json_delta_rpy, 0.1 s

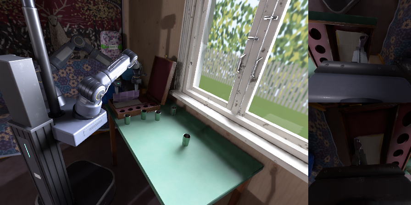R 646 -177 122, 0 0 -100, -64 -77 0, 2. L 501 -59 122, 0 0 -100, 63 77 0, 2. Base. Camera -550 -783 669, 84 30 -45, 36 -93 6

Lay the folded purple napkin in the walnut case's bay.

{"right": {"position": {"x": -2.6, "y": -2.7, "z": -4.4}, "grip": 0.05}, "left": {"position": {"x": -2.4, "y": -3.1, "z": -3.9}, "grip": 0.00}}
